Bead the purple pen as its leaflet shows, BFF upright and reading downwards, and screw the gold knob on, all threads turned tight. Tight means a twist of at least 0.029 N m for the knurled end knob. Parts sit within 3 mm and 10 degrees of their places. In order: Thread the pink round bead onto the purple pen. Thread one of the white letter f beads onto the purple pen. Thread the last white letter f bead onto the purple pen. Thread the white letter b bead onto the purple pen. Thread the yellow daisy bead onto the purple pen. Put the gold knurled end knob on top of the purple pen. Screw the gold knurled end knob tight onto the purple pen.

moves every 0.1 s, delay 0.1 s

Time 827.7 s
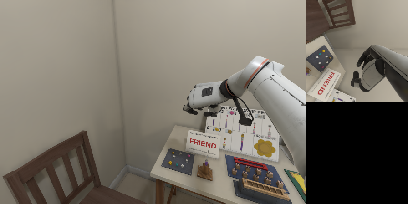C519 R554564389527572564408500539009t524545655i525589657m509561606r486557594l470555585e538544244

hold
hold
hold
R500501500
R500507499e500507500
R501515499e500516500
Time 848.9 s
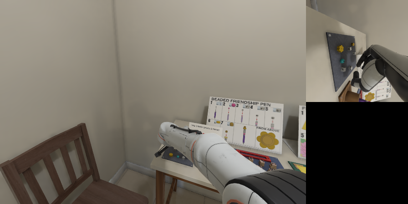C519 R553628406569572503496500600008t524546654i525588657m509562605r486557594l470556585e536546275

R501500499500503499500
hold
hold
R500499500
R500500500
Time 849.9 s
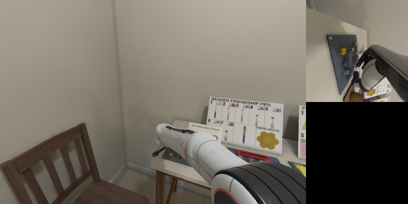C519 R553633407570572500500500600007t524546654i525587657m509562605r486557594l470556585e535547279

R500503499t500504500i500495500
Rt500504500i501495500
Rt500503500i501495500
Rt500503500i501494500
Rt500499499i500498499
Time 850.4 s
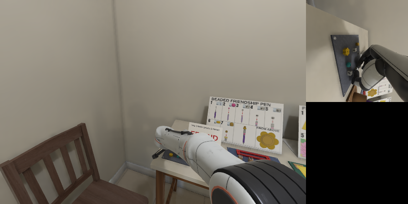C519 R553634407570572500500500600000t524551655i526582657m509562605r486557594l470556585e535547279

R501500499t501502498i500497497m500500498r500500498l500500498
Rt501504497i501496496m500499495r500500496l501500496
R501498499t501502499i500499499r500500496
R500492499500499500500t500503500i500498500m500500495r500500496l501501496
R500484499500497500500m500500496r500500496l500501496
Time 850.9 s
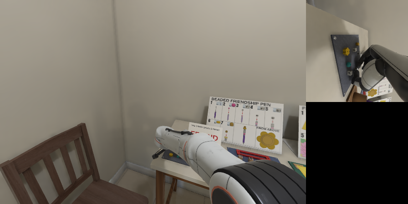C519 R553634407570572500500500600000t525550654i526580656m509561600r486557590l470556581e535547279

R502473497501493500500m500500496r500500496
R504464495501489501500m500501497r499501497l500501497
R507456492500484501500t501503498i501496498m500501497r499501497
R509453490499480501500t501504498m500501497l500501498
R509456489500480501500t501505498i501495498m500501496r500501497l500501497
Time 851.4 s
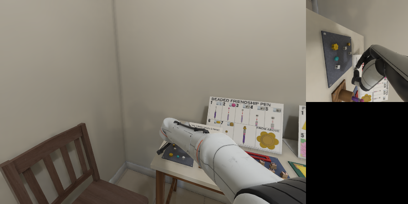C519 R554619406569572512483500598000t524551655i526580657m509562595r486558585l470558577e538544267

R509461491500482501500r500501497
R509465492500484501500t501506497i501495497m500501497r500501497l500501497
R508473492500486501500m500501498r500502498
R508479491500486501500i501494497r500502498
R509482492499486501500m500500499
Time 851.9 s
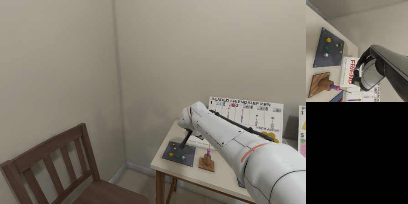C519 R558599402561572534451500587000t525551654i526580656m509564590r486559581l469559573e541543250

R510483492500486500500
R510489490500487501500
R511494488499487501500
R512497488499486501500
R512499488499486501500
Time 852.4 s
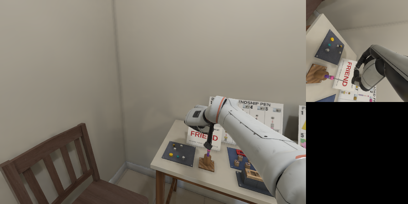C519 R563592397548572550428500569000t525551654i526579657m510564589r486560580l469559572e539544243

R513502488499484501500
R514505487499482500500
R514506488499483500500
R511505491499487501500
R508506494499492501500
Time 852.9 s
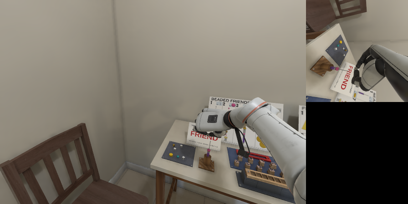C519 R569592392533571562411501546000t525551654i526579657m510564589r486560580l469559572e537544245

R505508495
R503509496t500504499i501496498r499501499
Rt500502500i501497499m500500501r499501500l501500501
Ri500497499m500499503r500500502l501499502
Rt500503499m500499504r500499503l501499503
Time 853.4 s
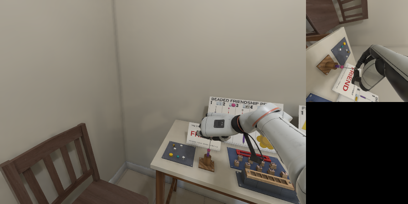C519 R571596390527572564408500539000t525551654i526580657m510564589r485561580l469559572e538544247

Rr500499503l501499503
hold
R500501500m500500502r500499501
R500502500
R500502500
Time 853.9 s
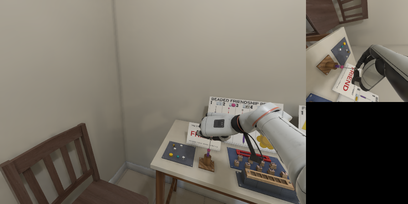C519 R571596390528572564408500539000t524551655i526580657m510563594r486559584l469558576e538544247

R500502500
hold
R500502499
R500502499
R501502500
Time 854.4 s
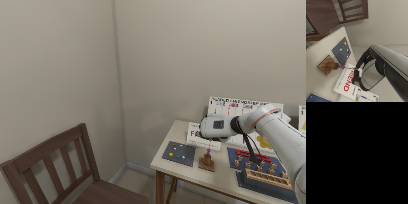C519 R571598390527572564408500539000t524551655i526580657m510563595r486559584l469558576e538544247

hold
hold
R500500499
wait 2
R500505499500499500500
R500511499
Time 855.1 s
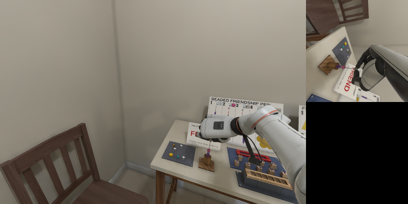C519 R571598390527572564408500539000t524551655i526580657m510563595r486559584l469558576e538543248

R500518500500499500500
R500521500500498500500t500502499i500498499
R500519500t500501500i500499500
R500513500500499500500t500499500i500501500
R500506499t500498500i500501500
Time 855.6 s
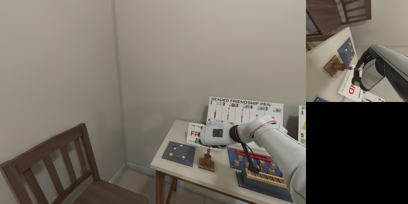C519 R571608390526572564407500537000t524550655i526580657m510563595r486559584l469558576e539543249

Rt500498500i500502500
R500499499t500497500i500503500
Rt500496500i499504500
Rt500498500i499504499m500500503r500499503l500499502
Rm499499507r500498507l500500504
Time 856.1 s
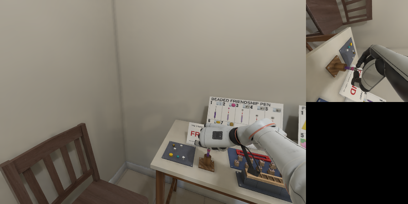C519 R571609390526572564407500537005t524547655i526584657m510563595r486559584l469558576e539543250

R499499499m499499507l500500504
R498495494m499500507r500499506l500500504
R495491488t501498500i500502500m500500503
R488485483500502501500t500498500m500500503r500500503l500500502
R480484484499505501500l501500502
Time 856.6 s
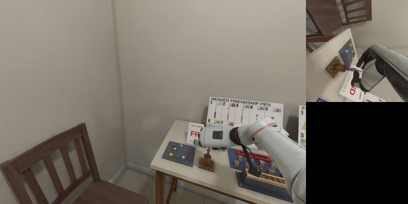C519 R569607386526572564407500537008t524545655i525588657m509561604r486557593l469557582e536544244

R469490496498508500500
R460499510498512500500l501499501
R465507515499514501500m500501501
R478511512499513502500l500499501
R485515511499513502500
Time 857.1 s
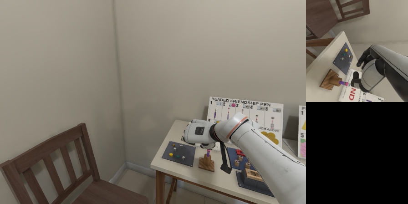C519 R554605387536574556415501553010t524544655i525589657m509561605r486557594l470556583e537545236

R487515511500513502500l501499501
R489515510500512501500
R492515509500511501500
R493516509500511501500
R494516509500510501500
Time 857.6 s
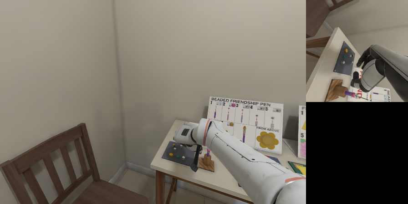C519 R548613392547577544431500573010t524544655i525589657m509562606r486557594l470555585e540544241

R494516509500510501500
R494517509499512501500
R494517509499512501500
R495516508500511501500
R497516506500507500500
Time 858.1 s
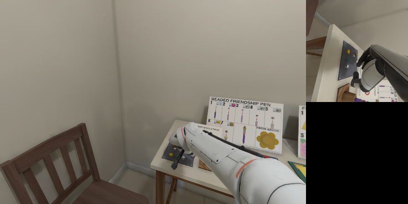C519 R544624397553579530450500587010t524544655i525589657m509562606r486557594l470555585e541543252

R499515503
hold
R501502499
hold
hold
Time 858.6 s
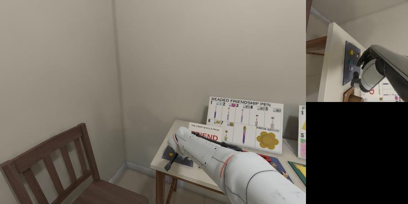C519 R543629398555579528454500589010t524544655i525589657m509562606r486557594l470555585e541543255

R500505500
R500510500
R500513500
R500511500t500503500i500497500
R501507499t500505500i500495500
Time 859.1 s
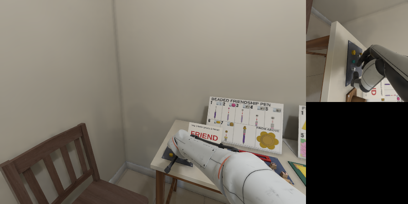C519 R543633399555579528454501589010t524544655i525589657m509562606r486557594l470555585e540543257

R501503499i500495500
Rt500504500i500494500
Ri501494500
Rt500503500i501494500
Rt500503500i501494500
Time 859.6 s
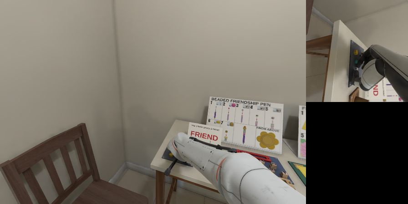C519 R543635399555579528454500589001t524550655i525583657m509562606r486557594l470555585e540543257

Rt500500499i500498499
Rt501502498i501497497m500500497r500501497l500500498
R501500499t501504497i501495496m500499495r500500496l501500496
R501493499t501505497r500500496
R501484499500499500500t500504499i500496499m500500495r500500496l501501496
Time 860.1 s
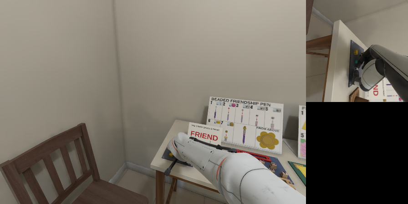C519 R543635398555579528454500589000t525550654i526580656m509562603r486557592l470555583e540543257

R501469500501498500500t500503499i500497499m500500495r500500496l501501496
R502459499500498500500t500501500i500498500r500500496
R507457496500495500500t500502499i501497499m500500496r500501496l500501497
R514461494499492501500t500503499i501496498m500501496
R519464493499491501500t500504498m500501496r499501497l500501497
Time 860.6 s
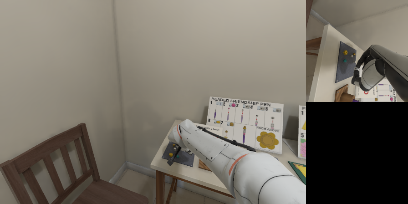C519 R545616398553578532448500585000t525551654i526580657m509562595r486557585l470557577e541543248

R520466493500490500500t500505498i500495497m500501496r499501497
R521469492500490500500i501495497m500501497r499501497l500501497
R523471492499489500500m500501497r500502497l500501498
R524473492499488500500t501505498i501494497
R524475492499487501500i501494498m500501499r500502498l500501499
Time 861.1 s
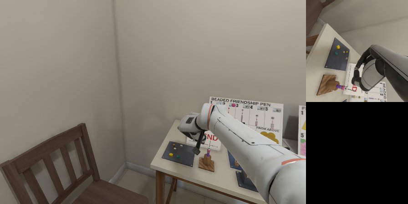C519 R555600395546579541433500575000t524551654i526580656m509563590r486559581l469558573e540544243

R524480491499486501500
R524492492499484500500
R524500492499482500500
R521504494500483500500
R514505496499487501500
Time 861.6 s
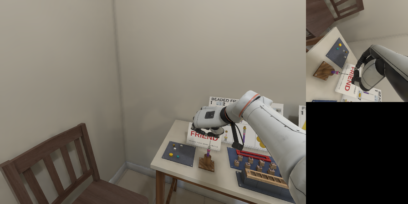C519 R567592391532578553414500551000t525551654i526579657m509564589r486560580l469559572e539544247

R510508497498493500500
R507511498499498500500
R503509498499500500500t500505499i500496498r499501499
Rt500503499i500497498m500500501r500501500
R501501499t500502500i500498499m500499503r500500502l501499502
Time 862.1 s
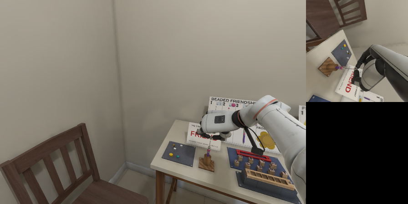C519 R571596390524578557408500539000t525551654i526579657m509564589r486560579l469559572e540543252

Rm500499504r500499503l501499503
Rm500499504r500499503l501499503
Rr500499502l501499502
hold
R499501501
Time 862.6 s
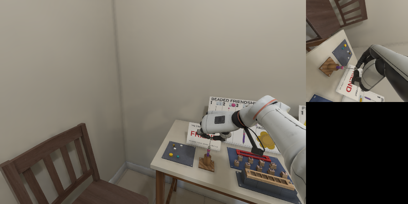C519 R571596390524579557408500539000t525550655i526580657m509563594r486559583l469558575e540543252

hold
R499502501
R500502500
R500502499
R500502499
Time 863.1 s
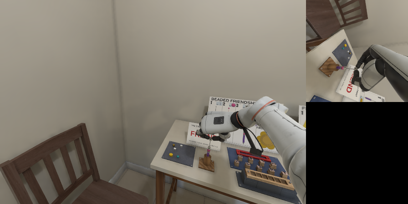C519 R571597390524579556408500539000t525550655i526580657m509563594r486559583l470558576e540543252

R500502500
R500502500
R500501499
hold
hold
R500500499
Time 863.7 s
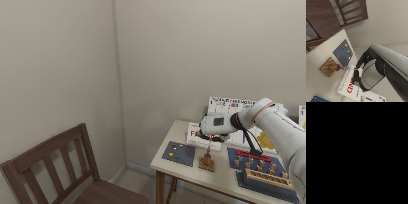C519 R571598390524579557408500539000t525550655i526580657m509563594r486559583l470558576e540543252

R500503500
R500507500500501500500
R500513499500502500500
R500516499500502500500t500502499m500500501r500500501l500500501
R500514500t500501500i500499500r500500501
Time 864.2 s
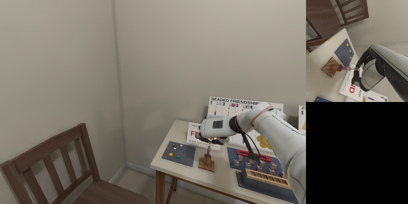C519 R571603390525579556409500541000t525550655i526580657m509563594r486559583l470558576e540543252

R500509500501501500500t500499500i500501500m500500499r500500499l500500499
R500505499t500498500i500501500m500500499r500500499l500500499
Rt500498500i500502500
Rt500497500i500503500
Rt500496500i499504500
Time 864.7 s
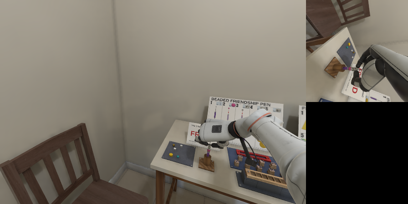C519 R571607390526579556409500542003t524548655i526582658m509563593r486559583l469558575e540543252

Rt500498500i499504499m500499506r500498504l501500502
Rm500500508r500497505l500500504
Rt500501500m500500508r500497505l500499505
R500499499m499500506r500498504l500500504
R498497494m499500503r500500503
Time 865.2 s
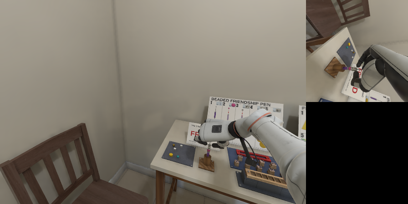C519 R571607390526579556409500542007t524546655i525587657m509562601r486556589l469557580e540543252

R494495489i500501500m500500503r500500503l501500502
R485494490m500500502r500501502l501500502
R475494495t500499500r500501502
R465496507499499500500i500499500r500501502l500499502
R459498518
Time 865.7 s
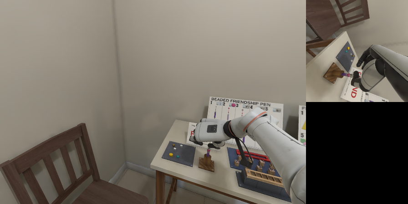C519 R562604387526579556409500542007t524546655i525588657m509561605r486556593l470557583e538544246

R458502524
R460504525501498501500l501499501
R464511528501497501500
R469520531500497501500
R478529532500496501500
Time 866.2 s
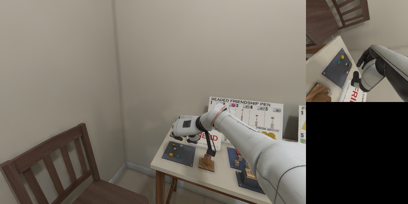C519 R540608402525580555408501540007t524546655i525588657m509561605r486557594l470555585e541543253

R487533531501496501500
R492535528501496501500
R494532524501496501500
R497525515
R500515506502499501500
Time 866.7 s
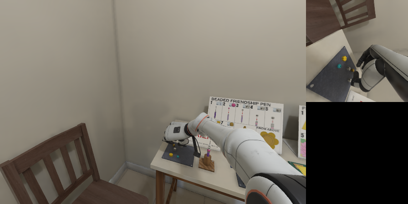C519 R533626416521581555406501534007t524546655i525588657m509561605r486557594l470555585e543545272

R501507501
hold
hold
hold
R501505500
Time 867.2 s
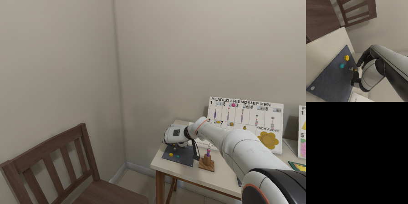C519 R533629418520580557406500534007t524546655i525588657m509561605r486557594l470555585e543546275

R500510500
R500512500
R500510499t500503500i500496500
R501507499t500505500i501494500
R501503499
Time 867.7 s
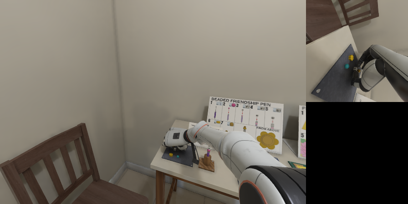C519 R533634418520580557406500534005t524547655i525586657m509561605r486557594l470555585e543546276

Rt500504500i501494500
Ri500494500
Rt500499500i500498500
Rt500500498i500498498l500500499
Rt501503497i501496497m500500496r500501497l500501497
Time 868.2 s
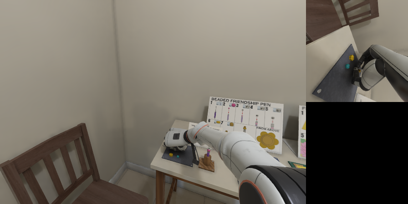C519 R533635418520580557406500534000t524550655i526581658m509561605r486557594l470555585e543547277

Rt501505497i501495497r500500496l501500496
R500499499t500503499i500497499m500500495r500500496l501501496
R500493499t500502500i500498500m500500495r500500496l501501496
R501484498r499500496
R508472493500501500500m500500496r499501496l500501497
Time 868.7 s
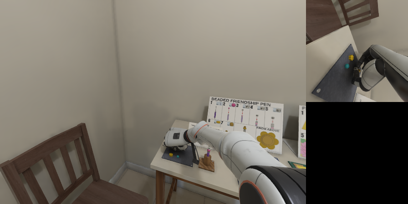C519 R533632417520580557406500534000t525550654i526580657m509562598r486557588l470557579e543546275

R516464488m500501497
R524461482500501500500r500502498
R529463478t500503499i500497498m500501498r500502498l500500498
R531463476499501500500i501496498m500501497r500501497l500501498
R531463476499502500500t501504498m500501496r500501497l500501497
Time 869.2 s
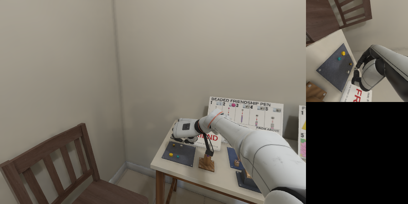C519 R545614409521579557406499535000t524550654i526580657m509563594r486559584l469558576e543544266

R531464477t501505498i501496498r500501497
R532464476499502499500t501506498i501495498m500500497l500501498
R533469475r499502498
R533474475499502500500i501494497r499502498l500501499
R529486479
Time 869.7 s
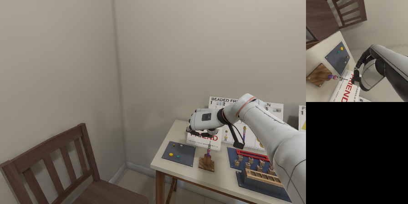C519 R562595396522579557407499537000t525551654i526580657m509563589r486560580l469559573e542543256

R523499484498502500500
R514506490
R508508494499501499500
Rt500505498i501495498
R501501499t500503499i500497499
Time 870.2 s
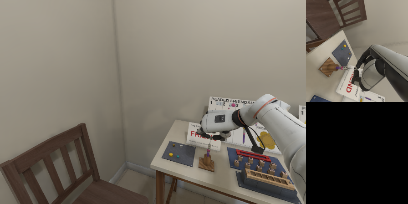C519 R571596390523580556408500539000t525551654i526579657m509563589r485561580l468560573e541543253

Rt500502499m500500502r500499502l501499501
Rm500500504r500499503l501498502
R500500500m500499504r500499503l501498503
R500501500m500499503r500499502
R499502501
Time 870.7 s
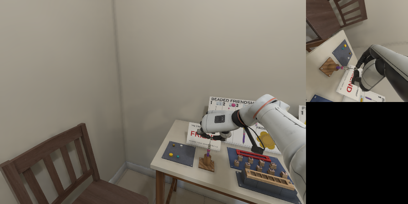C519 R571596390524580555408500540000t524551654i526580657m509563593r486560583l469558575e541543253

R499502501
R499502501
R499502500
hold
R500501499
